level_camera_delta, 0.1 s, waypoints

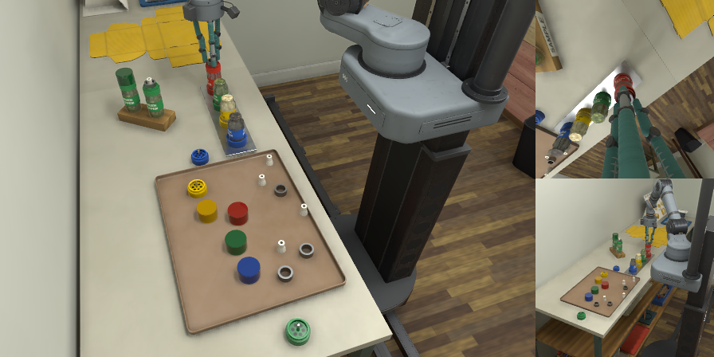R -173 639 1144, 0 100 0, -31 0 95, 29. Base. Camera 766, 0 71 70, 100 0 0

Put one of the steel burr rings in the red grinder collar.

R500502500500500501510 B500500500
